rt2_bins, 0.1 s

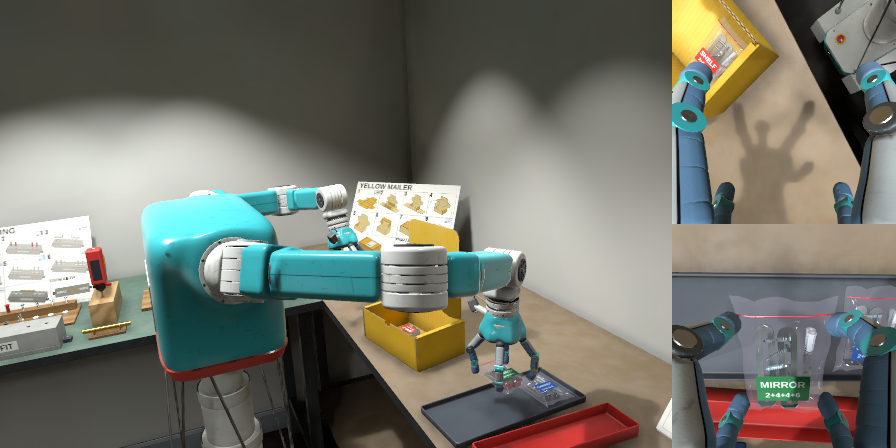R 482 -407 898, -1 0 -100, 72 -70 -1, 85, tips 0 -50 123, 48 0 123, 0 49 123, -50 0 123. L 383 88 962, 5 -33 -94, -99 -17 1, 126, tips 0 73 123, 73 0 123, 0 -73 123, -73 0 123. Base. Camera -112 -1151 1461, 34 91 -26, 93 -37 -8

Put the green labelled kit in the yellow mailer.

0 127 129 129 128 128 130 113 128 128 128 128 128 128 128 128 128 128 128 128 128 128 128 128 128 128 0 128 128 128 128 128 128 128 128 128 128 128 128 128 128 128
